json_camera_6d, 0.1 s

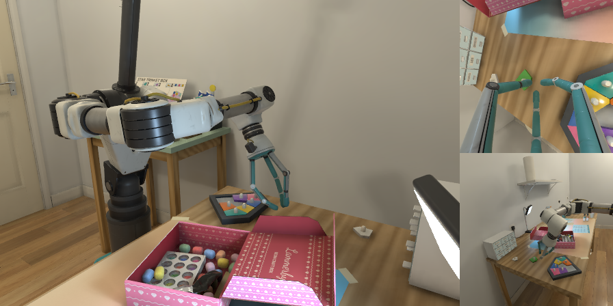R 143 143 929, 35 93 -14, -56 32 76, 21, tips 0 -17 199, 15 8 199, -15 8 200. Camera 462, -1 -96 -29
{"arm": {"position": [0.143, 0.143, 0.929], "rotation": [-0.751, 0.189, -0.633, -0.561, 0.323, 0.762], "gripper": 0.021, "thumb": [0.000, -0.017, 0.199], "index": [0.015, 0.008, 0.199], "middle": [-0.015, 0.008, 0.200]}}

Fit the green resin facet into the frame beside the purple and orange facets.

{"arm": {"position": [0.185, 0.153, 0.913], "rotation": [-0.929, 0.111, -0.352, -0.308, 0.291, 0.906], "gripper": 0.022, "thumb": [0.000, -0.017, 0.199], "index": [0.015, 0.008, 0.199], "middle": [-0.015, 0.008, 0.200]}}
